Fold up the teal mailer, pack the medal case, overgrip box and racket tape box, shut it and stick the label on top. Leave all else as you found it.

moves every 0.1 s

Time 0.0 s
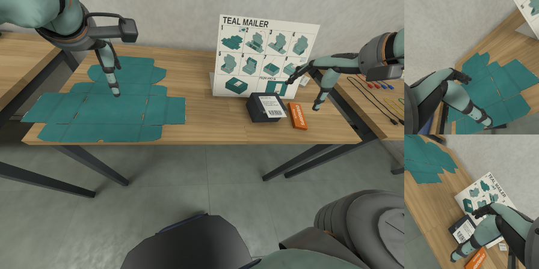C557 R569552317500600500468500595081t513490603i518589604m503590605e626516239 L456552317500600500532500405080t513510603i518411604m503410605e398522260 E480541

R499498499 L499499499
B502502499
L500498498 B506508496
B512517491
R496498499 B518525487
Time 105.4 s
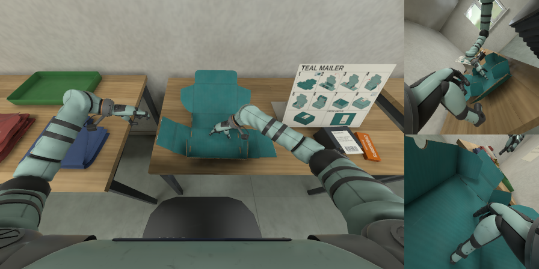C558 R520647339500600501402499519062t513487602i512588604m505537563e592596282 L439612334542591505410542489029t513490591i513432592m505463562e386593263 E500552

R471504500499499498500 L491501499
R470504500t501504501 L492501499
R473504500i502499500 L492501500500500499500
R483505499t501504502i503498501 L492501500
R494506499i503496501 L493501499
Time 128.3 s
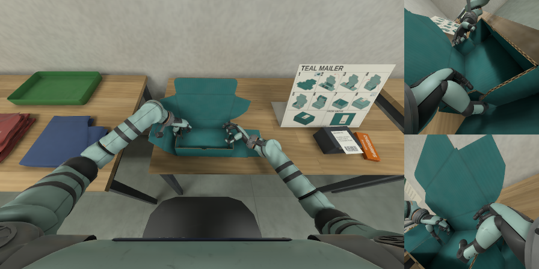C558 R524630332402517495494493600035t514507593i513571594m505536562e594616244 L477640339500600500405500469021t525483597i513438600m505462562e408600280 E500552

R501507500 Lt487510505i502491502m499496509
Rm501502501 L500502501500500500500t492502503i501494502m499496509
Lt498497501i500495501m500496509
Lt502496501i500496501m500495509
Rt498498500m501501501 L501500502t503499501i501498501m500494509
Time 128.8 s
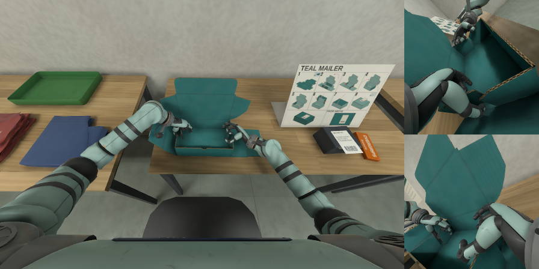C558 R524630333402517495494493600035t513507593i513571594m505537562e594616245 L477640339500600500405500469035t514489602i514426602m504457573e408600279 E500552

Lt500503502i502500502m500493508
Lt499505501i502501502m500492508
Rt499499500 Lt498505501m500491508
L501500502m500492507
Lm500494506
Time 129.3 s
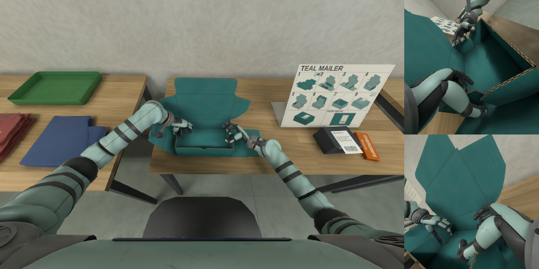C558 R524630333402517495494492600035t514506593i513571594m505537562e594616245 L477640340500600500405500469046t514494604i517425605m504445585e408600280 E500552

Rt500499499m501501502 L501500502m500496505
Li500500501m500497505
Lt499501500m500497505
Lm500497504
L500486501500503499500m500497504
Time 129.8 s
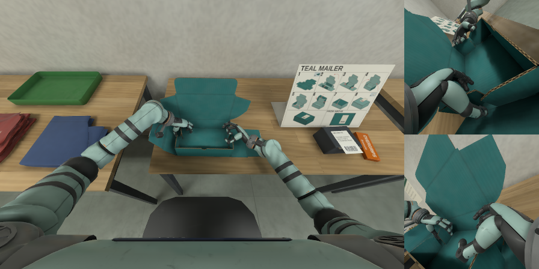C558 R524630333402517495494492599035t515506593i513571594m505536563e594616245 L477640340500600500405500469050t513495604i517425606m504439593e408600280 E500552

L500465501501507497500m500497504
L498453501501510495500m500497504
Rt499498500 L496450501501511494500m499496504
Rm501502501 L486454499501509491500m499496504e484485501
L472461497501506487500m500496503e477493487
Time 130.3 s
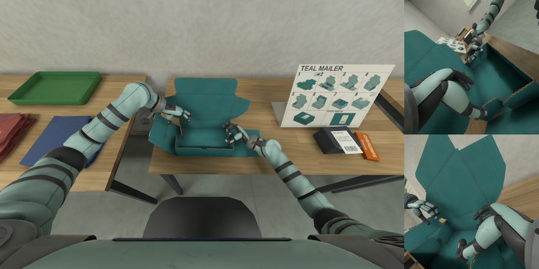C558 R524630333402517495494492599036t515506593i513571594m505536563e593616244 L474617339511599502402511484053t513496604i517425606m503434600e401591283 E500552

L462468495501503485500m500496503e472497478
Rt499500500 L457472495501502483500m500496503e473499474
L457480495501500482500m500496503
L459490494501497483500m500496502
Rt500499500 L460500493500496483500
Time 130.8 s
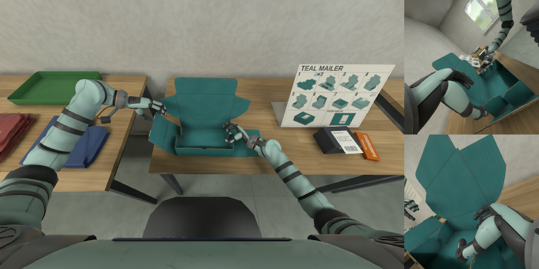C558 R524630333402517495494492599035t516506593i513571594m505537562e594616244 L453604336541591506410541486057t513496604i517425606m504427604e388592269 E500552

L462507492499495483500m500498501
L464512492499493484500
Rt499499500m500501501 L465514492499493484500
L471521494499494485500
Rt498498500 L480532496498494486500
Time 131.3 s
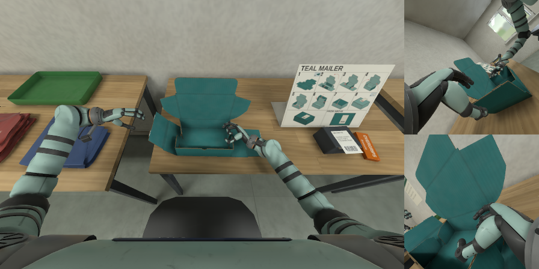C558 R524630333402517495494492599036t517506593i513571594m505537562e594616245 L434610331566575512429566477058t513496604i517425606m504425605e387600253 E500552

R501507501497500503500 L489529499498495490500
L497513500499498496500
L501503501
Rt497499500m501500501
hold
hold
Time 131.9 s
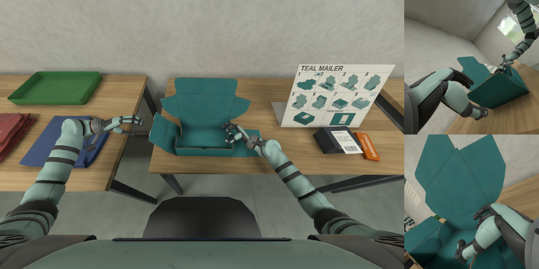C558 R524630333402517496494492600037t516504593i513571594m505536562e594616245 L431617331572568513436572473058t513496604i517425606m504425605e390604250 E500552

L507511501
Rt497499500 L513523501
L518523502
Rm501501501 L522517502
L527508501500501503500
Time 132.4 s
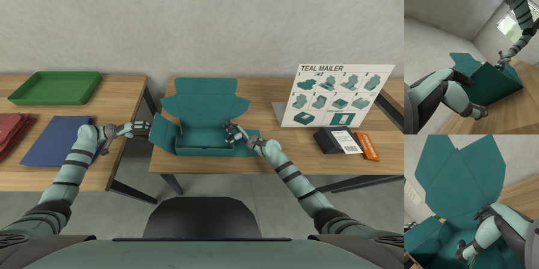C558 R524630333402517496494492600037t516504593i513571594m505536562e594616245 L440627330572569513436572473058t513496604i517425606m504425605e395608250 E500552

Rt498498500m501502501 L532500502500501505500
L534493503500502506500
L536489504500503508500
Rm501501502 L537491505500504509500
L536494505501505509500i501500499
